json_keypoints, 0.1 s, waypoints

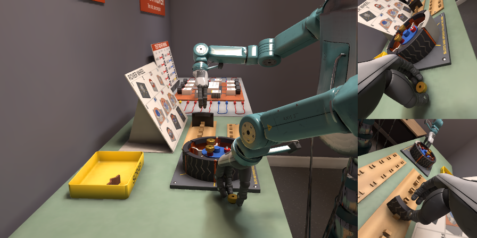R 494 -358 93, 0 0 -100, 1 100 0, 24, tips 15 27 125, 24 66 125, 7 66 125. L 389 216 6, 0 1 -100, -56 83 0, 32, tips 15 -23 124, 24 -70 125, 6 -70 125. Base. Camera 421 888 387, 13 -95 -27, -99 -13 -2
{"right": {"points": [493.8, -358.1, 212.9, 493.4, -379.5, 92.9, 493.8, -335.8, 93.0], "thumb": [14.6, 27.5, 124.6], "index": [23.5, 66.4, 125.4], "middle": [6.9, 65.9, 124.9]}, "left": {"points": [388.7, 215.2, 126.1, 374.3, 237.5, 6.2, 403.8, 194.3, 6.0], "thumb": [14.6, -22.9, 124.0], "index": [23.8, -70.3, 125.4], "middle": [5.7, -70.1, 124.8]}, "base": [0.0, 0.0, 0.000]}

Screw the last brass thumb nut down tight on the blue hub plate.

{"right": {"points": [494.0, -357.9, 213.2, 493.6, -379.2, 93.1, 494.0, -335.6, 93.3], "thumb": [14.7, 27.6, 124.6], "index": [23.5, 66.7, 125.4], "middle": [6.9, 65.8, 125.0]}, "left": {"points": [388.1, 216.2, 125.8, 374.9, 237.3, 5.8, 402.8, 195.4, 5.9], "thumb": [14.7, -25.3, 124.0], "index": [23.7, -67.3, 125.4], "middle": [6.2, -68.2, 124.7]}, "base": [0.1, -0.2, 0.000]}
